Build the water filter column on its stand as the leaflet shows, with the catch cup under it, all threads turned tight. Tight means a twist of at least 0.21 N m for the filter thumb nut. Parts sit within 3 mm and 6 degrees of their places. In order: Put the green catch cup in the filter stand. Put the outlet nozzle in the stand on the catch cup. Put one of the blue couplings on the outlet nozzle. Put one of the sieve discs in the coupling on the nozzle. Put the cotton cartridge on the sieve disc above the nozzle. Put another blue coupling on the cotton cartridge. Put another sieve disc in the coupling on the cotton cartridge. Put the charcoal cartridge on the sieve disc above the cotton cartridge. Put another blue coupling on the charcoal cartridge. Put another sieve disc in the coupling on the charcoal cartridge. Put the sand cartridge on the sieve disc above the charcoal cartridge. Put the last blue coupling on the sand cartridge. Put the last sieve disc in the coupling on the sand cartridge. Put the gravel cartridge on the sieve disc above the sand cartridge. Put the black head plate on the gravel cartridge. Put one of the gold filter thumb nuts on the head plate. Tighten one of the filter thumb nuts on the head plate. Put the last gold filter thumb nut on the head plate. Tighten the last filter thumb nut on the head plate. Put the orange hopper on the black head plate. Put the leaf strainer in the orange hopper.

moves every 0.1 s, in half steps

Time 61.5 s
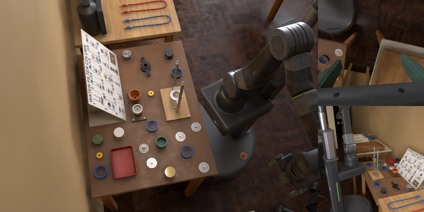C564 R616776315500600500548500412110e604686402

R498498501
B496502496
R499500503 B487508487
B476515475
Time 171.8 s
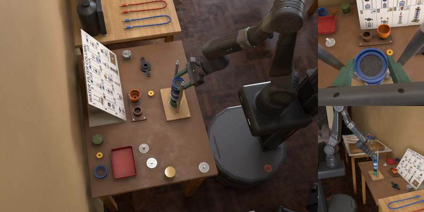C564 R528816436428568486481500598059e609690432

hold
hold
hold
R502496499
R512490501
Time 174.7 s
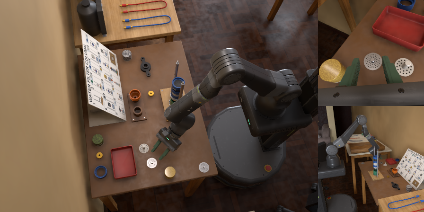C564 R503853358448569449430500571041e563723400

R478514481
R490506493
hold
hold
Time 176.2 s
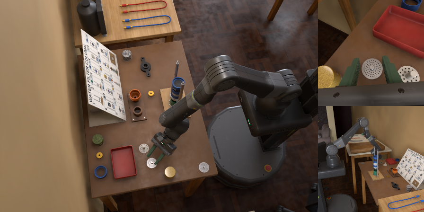C564 R499859355449568447428500569041e559730398

R496542495
R498534496
R500524500
R500516500
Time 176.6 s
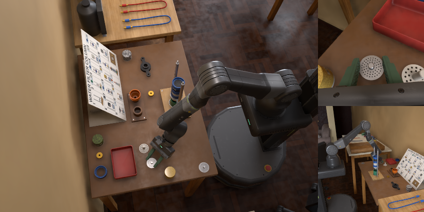C564 R498867354449568447428500569041e554737397

R502508499
hold
R503498501
R501498502500500500460
hold
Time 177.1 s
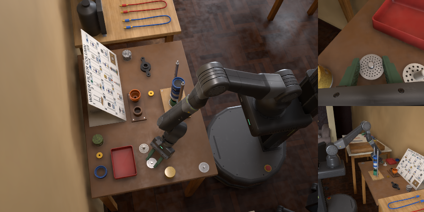C564 R498869354449568447428500569041e554738397

hold
hold
hold
hold
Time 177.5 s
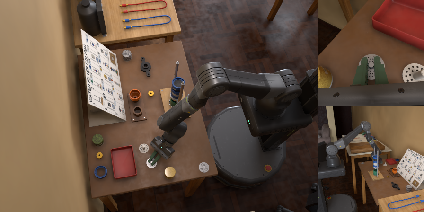C564 R498869354449568447428500569010e554738397

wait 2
R502486499
R505472502
R516456510502504499500
R527446521502510499500
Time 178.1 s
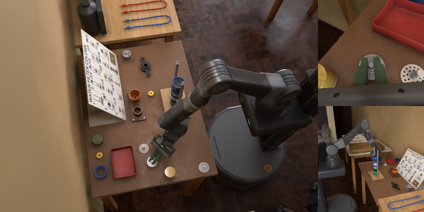C564 R499863355449569448429500570010e557733398

R542436534500512500500
R555434547500512500500
R560436554502512499500
R562440558501514497500
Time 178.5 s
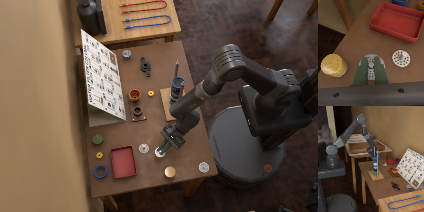C564 R510849364444569454436500577010e567718404

R561444560499514498500
R558444564500514500500
R557446566500514500500
R556446569500514500500
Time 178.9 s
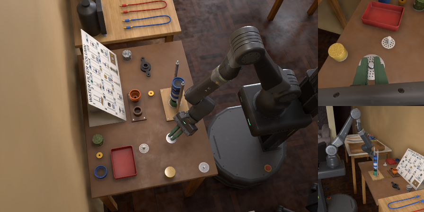C564 R522837378440569460444500583010e580706413

R553448572500514500500
R551448573502514499500
R549450574502514499500
R548450577500514500500
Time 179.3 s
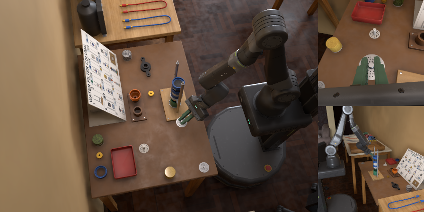C564 R533826394436570466453500588010e597695421

R546452580500516500500
R542452582500516500500
R537454584500516500500
R532456589501518502500
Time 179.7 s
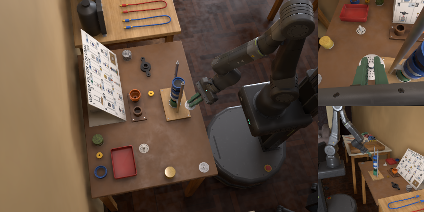C564 R542816412433569473463501593010e617687425

R525458592501518502500
R517462594500516500500
R502472587502516499500
R490482573503514501500
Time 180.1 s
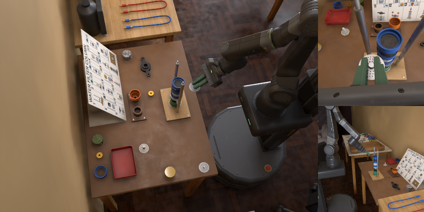C564 R546808431430569481475501597010e630685426

R482492552501512502500
R482498533
R489500514500504500500
hold
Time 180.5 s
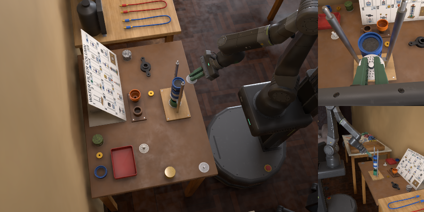C564 R543807439428568485481501598010e628685428

R500498500
hold
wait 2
R499500498
R498500496
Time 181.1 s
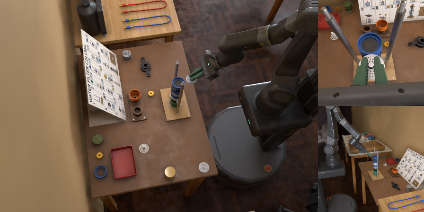C564 R543807439428568486481500598010e628685428

hold
hold
hold
R488500497
R471500494
